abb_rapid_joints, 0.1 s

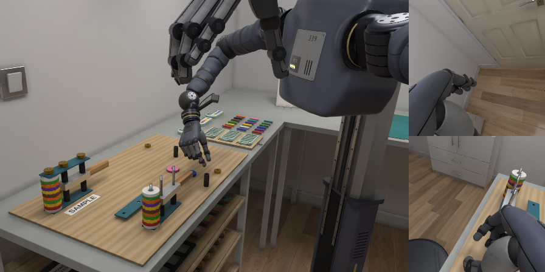R joints 25 75 -68 114 112 -35 -39, 296 -216 955, -38 30 -88, 60 80 1, 17, tips 15 24 124, 15 69 125, 6 43 74, -10 40 66, -21 39 59. L joints 70 74 -30 107 79 -98 25, 480 414 1362, 0 0 -100, -100 0 0, 96, tips 15 12 123, 21 -106 124, 4 -106 125, -13 -107 122, -28 -104 102. Torso joints 870. Camera 623 767 1423, -29 -89 -35, -96 29 4
T_ROB_R: MoveAbsJ [24.9,75.3,-67.8,114.3,111.9,-34.6,-38.6], vmax, fine, tool0;
T_ROB_R: g_MoveTo 16.5;
T_ROB_R: Set_thumb [15.2,24.4,124.0];
T_ROB_R: Set_index [15.1,68.6,125.0];
T_ROB_R: Set_middle [6.4,43.4,74.4];
T_ROB_R: Set_ring [-9.7,40.1,65.7];
T_ROB_R: Set_little [-20.9,38.7,59.4];
T_ROB_L: MoveAbsJ [70.2,74.4,-30.0,107.3,78.8,-97.8,24.8], vmax, fine, tool0;
T_ROB_L: g_MoveTo 96.0;
T_ROB_L: Set_thumb [15.1,12.0,123.1];
T_ROB_L: Set_index [21.1,-105.7,124.2];
T_ROB_L: Set_middle [4.0,-106.2,125.3];
T_ROB_L: Set_ring [-12.5,-106.9,121.5];
T_ROB_L: Set_little [-28.1,-104.4,102.2];
Set_torso [870.3];

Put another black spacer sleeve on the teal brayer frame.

T_ROB_R: MoveAbsJ [22.1,74.7,-68.0,112.4,114.1,-31.4,-40.8], vmax, fine, tool0;
T_ROB_R: g_MoveTo 16.9;
T_ROB_R: Set_thumb [15.3,24.3,124.1];
T_ROB_R: Set_index [15.2,69.2,125.1];
T_ROB_R: Set_middle [6.2,43.5,74.9];
T_ROB_R: Set_ring [-9.7,40.1,66.2];
T_ROB_R: Set_little [-20.6,38.7,59.4];
T_ROB_L: MoveAbsJ [70.2,74.3,-30.0,107.2,78.7,-97.8,24.8], vmax, fine, tool0;
